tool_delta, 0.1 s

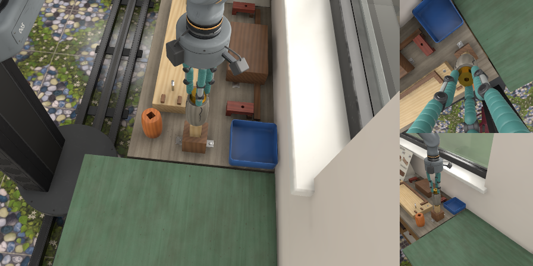R 30 621 453, 0 100 0, 5 0 -100, 30. Base. Camera 872, 5 87 49, 100 -5 0

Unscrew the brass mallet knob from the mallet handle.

R500500500500500475470 B500500500
